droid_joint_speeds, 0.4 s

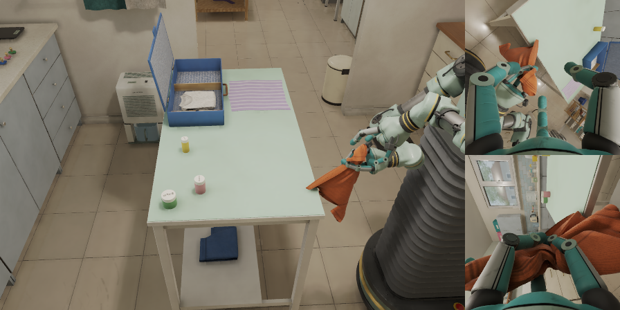R joints 37 14 -78 119 -6 -114 -41, 517 -6 953, 99 0 -11, -10 50 -86, 1, tips 0 0 139, -7 8 142, -7 -13 142. L joints 116 36 -105 128 92 -72 -61, 491 61 1089, 51 -31 -81, 86 7 51, 80, tips 0 48 147, 42 -24 146, -41 -24 147. Torso joints 376. Base. Camera 944 952 1855, -2 -75 -66, -100 4 -1

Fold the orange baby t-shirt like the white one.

[0.00, 0.00, 0.00, 0.00, 0.00, 0.00, 0.00, 0.73, 0.000, 0.000, 0.000, 0.000, 0.000, 0.000, 0.000, 0.000, 0.000, -0.50, 0.60, 0.04, 0.14, -0.63, 0.45, -0.71, 0.43, 0.000, 0.000, 0.000, 0.000, 0.000, 0.000, 0.000, 0.000, 0.000, 0.000, 0.000, 0.000, 0.000]
